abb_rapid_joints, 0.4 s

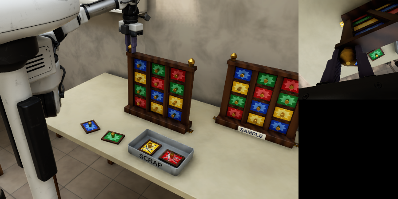R joints -50 102 79 74 -99 -104 165, 818 126 325, 0 0 -100, -20 -98 0, 26. Torso joints 650. Base. Camera -96 -553 697, 74 46 -49, 54 -84 2
MoveAbsJ [-50.5,102.4,78.7,74.1,-99.4,-104.0,165.4], vmax, fine, tool0;
g_MoveTo 25.7;
Set_torso [650.4];
Set_base [0.0,0.0,0.0];

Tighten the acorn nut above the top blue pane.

MoveAbsJ [-50.6,102.4,78.6,74.2,-99.3,-104.0,165.4], vmax, fine, tool0;
g_MoveTo 40.7;
